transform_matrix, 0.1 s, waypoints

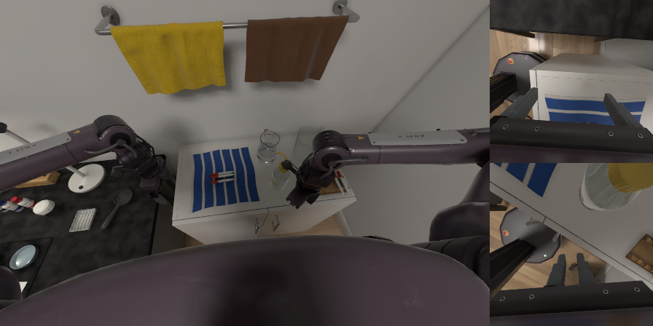R 310 -216 464, 0 1 -100, 63 -78 0, 18. L 417 260 473, 0 0 -100, 100 0 0, 110. Base. Camera 125 -8 1044, 54 -6 -84, -11 -99 0
right matrix: 0.780 0.625 0.004 0.310 0.625 -0.780 0.007 -0.216 0.007 -0.003 -1.000 0.464; gripper: 0.018
left matrix: 0.004 1.000 -0.003 0.417 1.000 -0.004 -0.004 0.260 -0.004 -0.003 -1.000 0.473; gripper: 0.110
base: 0.000 0.000 0.000

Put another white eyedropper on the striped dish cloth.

right matrix: 0.896 0.443 0.003 0.317 0.443 -0.896 -0.001 -0.285 0.002 0.002 -1.000 0.460
left matrix: 0.004 1.000 0.004 0.417 1.000 -0.004 -0.003 0.261 -0.003 0.004 -1.000 0.472
